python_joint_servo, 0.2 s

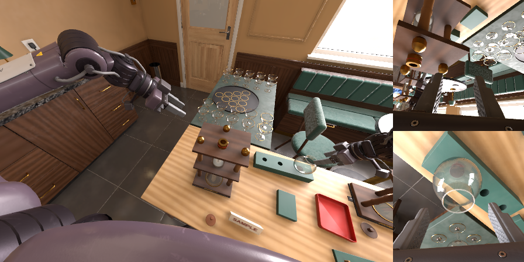R joints 98 69 -118 67 -56 23 53, 544 -506 198, 26 23 -94, -65 76 0, 76. L joints 117 71 -99 118 -54 28 83, 480 139 443, 24 -66 -71, 94 34 0, 40. Torso joints 778. Base. Head 11 49. Camera 132 14 746, 64 13 -76, 19 -98 0
right.servo_j([1.719, 1.208, -2.057, 1.176, -0.980, 0.407, 0.933])
right.gripper.move(0.076)
left.servo_j([2.038, 1.240, -1.732, 2.065, -0.940, 0.489, 1.450])
left.gripper.move(0.040)
torso.move(0.778)
base.move(0.000, 0.000, 0.000)
head.move(0.195, 0.854)

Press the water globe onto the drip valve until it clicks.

right.servo_j([1.719, 1.208, -2.056, 1.175, -0.981, 0.407, 0.934])
